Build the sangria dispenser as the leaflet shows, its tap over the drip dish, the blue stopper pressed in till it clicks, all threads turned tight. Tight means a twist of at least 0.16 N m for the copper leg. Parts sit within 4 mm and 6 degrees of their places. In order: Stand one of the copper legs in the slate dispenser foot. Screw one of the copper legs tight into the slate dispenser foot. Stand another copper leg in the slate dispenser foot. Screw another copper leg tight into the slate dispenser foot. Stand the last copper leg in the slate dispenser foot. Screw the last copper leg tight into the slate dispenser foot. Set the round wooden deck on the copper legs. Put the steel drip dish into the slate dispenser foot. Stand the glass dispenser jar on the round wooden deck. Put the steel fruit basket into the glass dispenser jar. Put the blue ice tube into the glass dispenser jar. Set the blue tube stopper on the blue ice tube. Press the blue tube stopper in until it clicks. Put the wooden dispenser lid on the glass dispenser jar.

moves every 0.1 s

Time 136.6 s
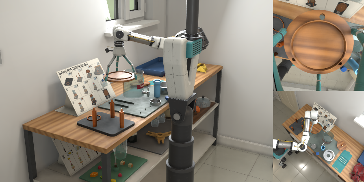C519 R474665782500600501572500569175t500392692i593554692m408554693e563613767

R489509430500477500500e493512495
R489510430499477500500e490511495
R489510429499477500500i476487508m525483509e488503497
R490510429499477500500e485502497
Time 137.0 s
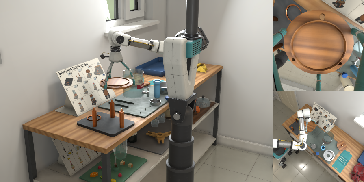C519 R470669759500600501552500586175t500392692i593554692m407554693e559617766

R490510429500477500500e482505495
R490510429499477500500e478510492
R489510430499477500500e474506492
R489510430499477500500e472501492
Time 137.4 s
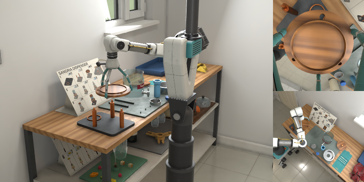C519 R466673736500600500527500596175t500392692i592554692m407554693e552619763

R490510433500477500500e471501491
R492508442500481500500
R494506455500485500500
R497503472
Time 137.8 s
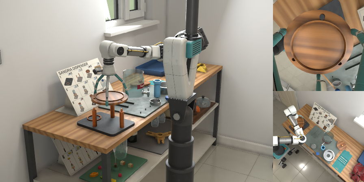C519 R463677717500600501504499600175t500392692i592554692m407554693e542620760

R499500486499496500500
hold
hold
hold
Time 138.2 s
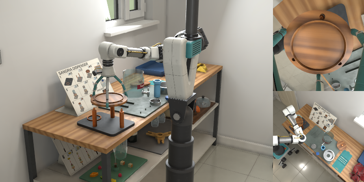C519 R463677714500600500501500600175t500392692i592554692m407554693e540621759

R500508498
R500517498
R500522498
R500519499
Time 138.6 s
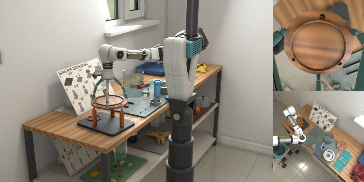C519 R463682713500600500501500600175t500392692i592554692m407554693e541623758

R500515498t499519506i478487508m527483509
R501512498
R501511498
R501510499
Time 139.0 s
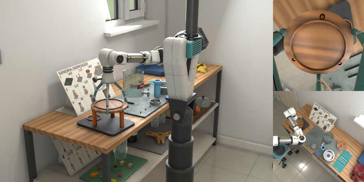C519 R463687713500600500501500600175t500392691i592554692m407554693e542625758

hold
R500502499
hold
hold
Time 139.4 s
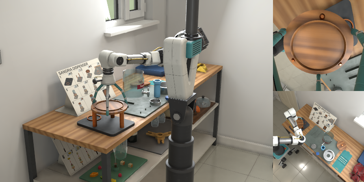C519 R463689713500600500501500600175t500391691i593554692m407554692e542626757

R500501499t499509504i489494505m513492506
Rt500499500i500500501m500500501
Rt500499499i501500499m499500499
Rt500499499i501501499m500500499
Rt500499498i501501498m499500498
R501499498t500498498i502501498m499501498
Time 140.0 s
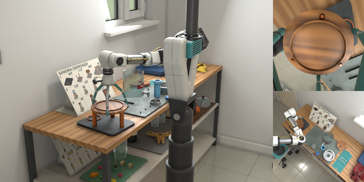C519 R463689713500600500501500600175t500389689i595555691m405555690e542626757

Rt500495496i505502496m495503495
Rt500496498i505502496m495503496
hold
hold
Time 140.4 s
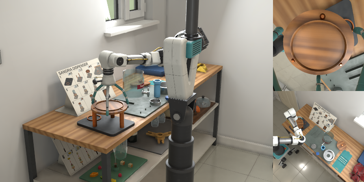C519 R463689713500600500501500600175t500384686i600558686m400558686e542626757

R500495499
R500488499
R500477499i501500500
R500466499
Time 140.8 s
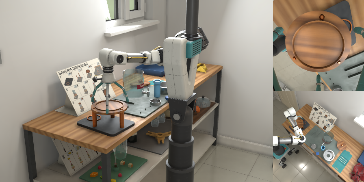C519 R463685713500600500501500600175t500384686i601558686m400558686e542625758

R501463498
R501465498e496480507
R501476498e497480507
R500485499
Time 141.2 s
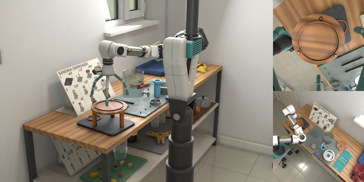C519 R463675713500600500501500600175t500384686i601558686m400558686e540619759

hold
hold
hold
R508499507t500503502i497499502m502499502
R516500517500500499500t500508506i492496506m507496506
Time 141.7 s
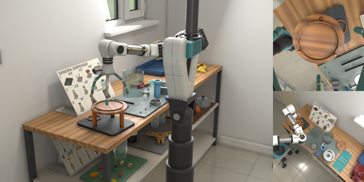C519 R463674714500600500501500600175t500385687i600558687m400558686e540617760

R528501532t500512509i490494509m510494509
R538502543499500498500t500512508i491495508m510494508
R544502550499501498500t500512506i490494507m510494507
R546502552498501498500t500512504i488493505m511494505
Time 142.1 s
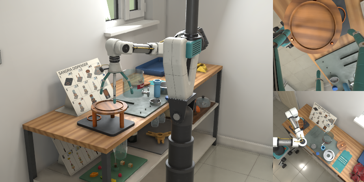C519 R474675727501600499501501600175t500401697i588551697m412551697e555615766

R547503553498501497500t500510502i489494503m510494503
R547502553499501497500t500510501i491495501m508495501
R547503553499501497500t500512500i491495500m509495500
R546503553499501498500t500511500i490494500m510494500
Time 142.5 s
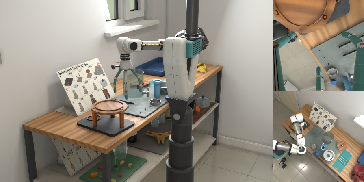C519 R489676745504600497502503600157t500417700i574542700m425543700e575609769

R547505553499501497500t500511500i490494500m510494500
R547507553499501497500t500511500i490494500m510494500
R547508553499502497500t500511500i490494500m510494500
R546509553t500511500i490494500m510494500
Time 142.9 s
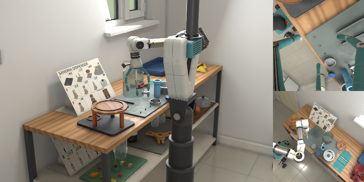C519 R505679762507600495504505600125t500432700i560534700m439535700e591602769

R546509553499501498500t500511500i490494500m510494500
R546509553499501498500t500511500i490494500m510494500
R546509553499501497500t500503500i495497500m505497500
R545508551t500518498i477487498m523487498
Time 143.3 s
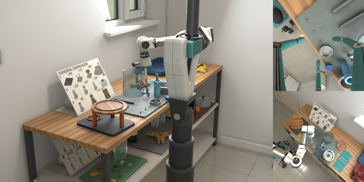C519 R520682781509599493505506600099t500445700i548527700m451528700e603595767

R539507543499501498500t500503500i497499500m503498500
R530505533t500512499i486492499m514492499
R518502520t500493501i509505501m492505501
R509500509501500499500t500494500m493504500
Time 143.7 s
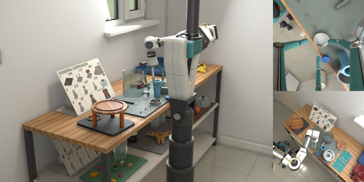C519 R531685793511599492506507600072t500455699i536521699m464521699e607592766

hold
Rm497502500
hold
hold
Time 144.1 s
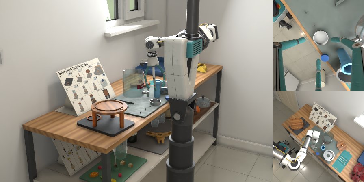C519 R532685794511599493506507600091t500448699i545526700m455526700e607592766

R500509498
R500519498
R500533498
R500541499500500500500
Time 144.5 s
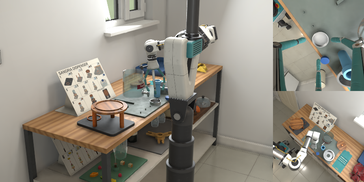C519 R532692794512599493506507600092t500448699i545526700m455526700e606594766

R500543498e490513502
R500539499
R500533499
R500527498
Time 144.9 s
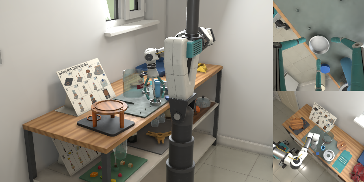C519 R532705794512599492506507600092t500448699i545526700m455526700e603598767

R501518498
hold
hold
hold
hold
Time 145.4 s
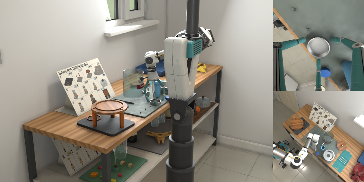C519 R532709794512599493506507600091t500448699i545526700m455526700e602600767

Rt500506500i495497500m505497500
Rt500511500i490495500m510494500
Rt500512500i490494500m510494500
Rt500502500i497498499m503498500
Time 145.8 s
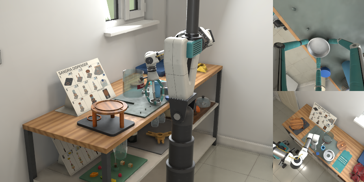C519 R532709794512599493506507600071t500458699i536521700m464521700e602600767

Rt500507499i490494498m509495498
Rt500514497i482489496m517490496
Rt500518497i479487495m521488495
Rt500516497i479488495
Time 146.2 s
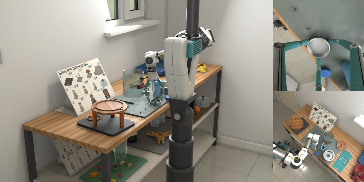C519 R532709794512599493506507600067t500460699i535520699m466521699e602600767

R500492499
R499482498
R488473492m520487496
R470470482
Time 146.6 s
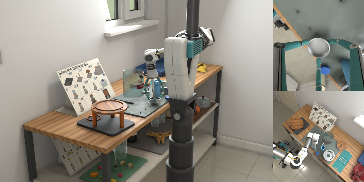C519 R530703793512599493506507600067t500460699i534520699m465520699e603599767

R454471473500501500500
R443473467
R440474466
R440475464500501500500e456516505
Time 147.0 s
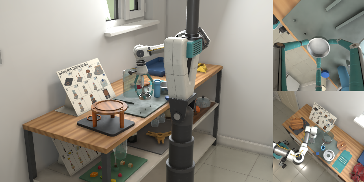C519 R512695783511599492507507600067t500460699i534520699m465520699e593603768

R440475465
R440475465500501500500
R440475465
R440474465500501500500
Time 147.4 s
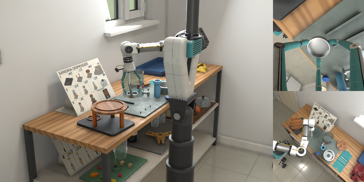C519 R492687772512599492508507599067t500460699i534520699m465520699e577608769

R440474465
R440475465
R440476464500501500500
R440476464e440500488
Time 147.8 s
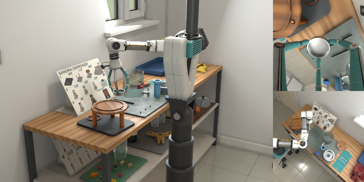C519 R471680761512599492509507599067t500460699i534520699m465520699e558612767

R440479464
R439483464
R438488464501501501500
R437492463
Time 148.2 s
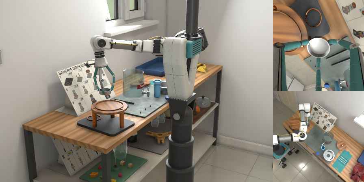C519 R451675749512599492510507599067t500460699i534520699m465520699e537611761

R439499464
R442509465500501501500
R453522472
R470535481e472510476
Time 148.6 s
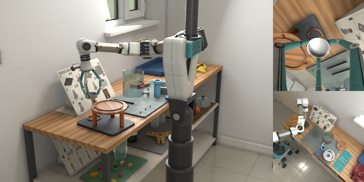C519 R432679739512599491511507599067t500460699i534520699m466520699e518612749

R486543490
R496547496501500501500
R500547499
R501546498
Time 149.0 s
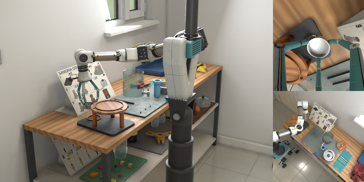C519 R430694737511599492511507599067t500460699i534520699m465520699e514618744

R506539495
R513527489
R519515485
R522507484
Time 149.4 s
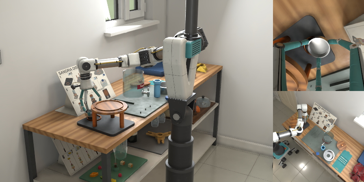C519 R434704734511599492511507599067t500460699i534520699m465520699e517624744

R519502486e515504510
R512500491
hold
hold
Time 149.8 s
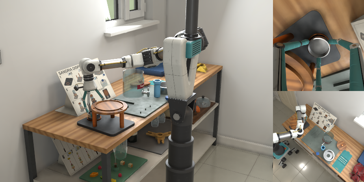C519 R438704732511599492511507599067t500460699i534520699m465520699e522625747

hold
R500502498
R500506498
R500508498500500499500
R500507498
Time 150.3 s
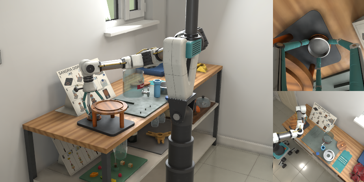C519 R438707732511599492511507599067t500460699i534520699m465520699e521625746

R500504498
R501503498500500500500
hold
hold
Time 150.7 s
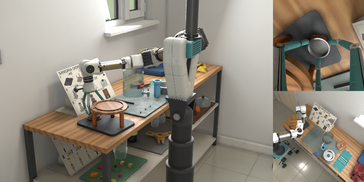C519 R437707732511599492511506599067t500460699i533521698m464520699e521626746

Rt500511499i486491498m516491497
Rt500504499i495497499m506497499
Rt500499500i501500500m500501500
Rt500499500i501501500m499501500
Rt500499500i502501501m499501500
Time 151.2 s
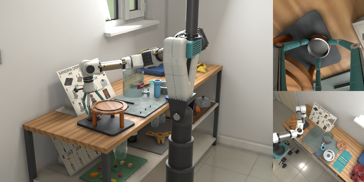C519 R438707732511599492511506599070t500458699i533521698m462521699e521626746

Rt500498500i503502501m499501500
Rt500497500i505503501m498502500
Ri506504501
Ri507504502
Ri508505502
R501500499
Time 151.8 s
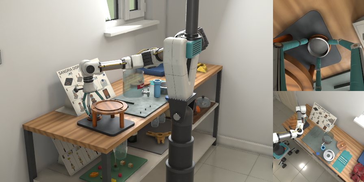C519 R438707732511599492511507599075t500455699i534521698m460523699e521626746

R500494499i509505502
R497487502i510506502
R488478508i507504501
R480469513i499498500
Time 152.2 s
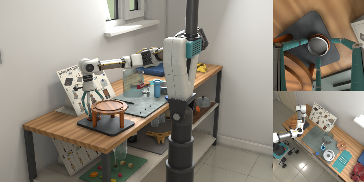C519 R437704733511599492511507599082t500455699i543527700m460523699e520624746

R482457512t500499500i497497499
R489448507t500499501i497497500
R497449502
R500458499e497481506
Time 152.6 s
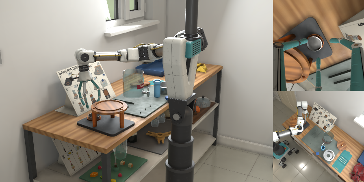C519 R432689736511599492511507599080t500454700i540523700m460523699e516618746

R501474499
R500487499
hold
hold
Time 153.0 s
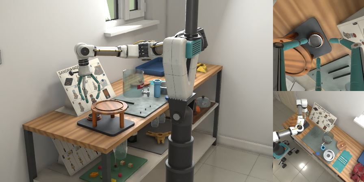C519 R432683736511599492511507599080t500454700i540523700m460523699e516614747

hold
R502489500t500497500i502501500m498502500
R504481505t500492500i507504500m493505500
R510473518501500502500t500487500i512507500m488507500
